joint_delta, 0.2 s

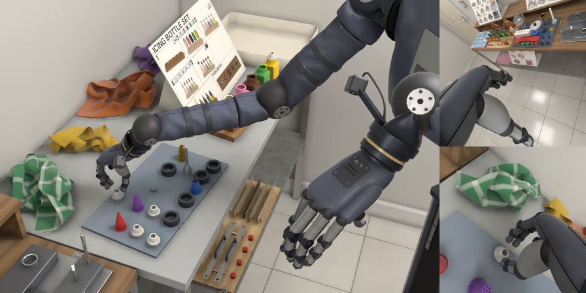R joints 33 17 1 53 -12 -59 46, 640 -452 54, 0 0 -100, 66 -75 0, 26, tips 15 26 124, 24 67 126, 7 67 126, -10 40 66, -22 39 60. L joints 79 53 -58 124 63 -97 61, 498 202 437, 0 0 -100, -100 0 0, 96, tips 15 12 123, 21 -106 124, 4 -106 125, -13 -107 122, -28 -104 102. Torso joints 888. Camera 856 610 997, -34 -71 -62, -90 44 0

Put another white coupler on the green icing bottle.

R505497498467493529510491t500504500i500494500m500494500r500501499l500500500
